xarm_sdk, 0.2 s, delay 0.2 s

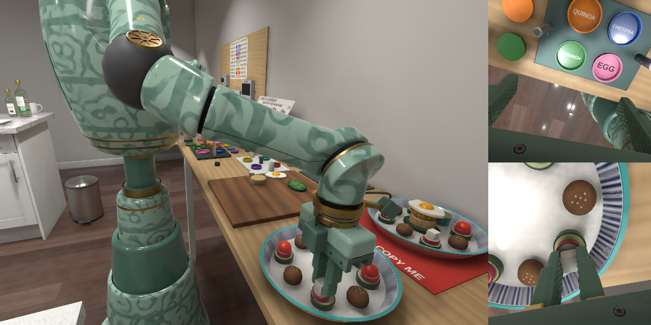R 229 -640 48, -1 1 -100, -8 -100 0, 17. L 307 353 192, 0 0 -100, 0 -100 0, 110. Base. Camera -33 -863 357, 42 85 -32, 90 -44 2
right.set_servo_cartesian([228.9, -640.3, 48.5, -179.7, 0.6, -4.4])
right.set_gripper_position(128)
left.set_servo_cartesian([307.3, 352.8, 191.7, 180.0, -0.1, 0.0])
left.set_gripper_position(850)
base.move(0.0, 0.0, 0.0)

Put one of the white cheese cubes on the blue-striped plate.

right.set_servo_cartesian([229.3, -639.4, 47.9, -179.7, 0.6, -4.5])
right.set_gripper_position(205)
